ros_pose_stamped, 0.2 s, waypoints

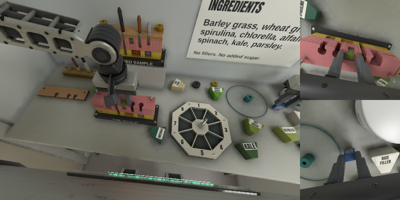R 419 -492 47, 0 1 -100, -28 -96 0, 24. L 335 115 113, 0 -1 -100, 6 100 -1, 29. Base. Head 5 57. Camera 110 6 479, 54 5 -84, 9 -100 0
right_pose: {position: {x: 0.4188, y: -0.4925, z: 0.0469}, orientation: {x: -0.990, y: 0.141, z: 0.001, w: 0.003}}
right_gripper: {position: 0.0237}
left_pose: {position: {x: 0.3352, y: 0.1153, z: 0.1126}, orientation: {x: 0.029, y: 1.000, z: -0.004, w: 0.001}}
left_gripper: {position: 0.0288}
base: {forward: 0.0000, left: 0.0000, turn_left: 0.000}
head: {pan: 0.088, tilt: 0.996}

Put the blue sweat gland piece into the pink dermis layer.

right_pose: {position: {x: 0.4169, y: -0.4776, z: 0.0842}, orientation: {x: -0.990, y: 0.139, z: 0.001, w: 0.003}}
right_gripper: {position: 0.0008}
left_pose: {position: {x: 0.3356, y: 0.1164, z: 0.1243}, orientation: {x: 0.024, y: 1.000, z: -0.004, w: 0.001}}
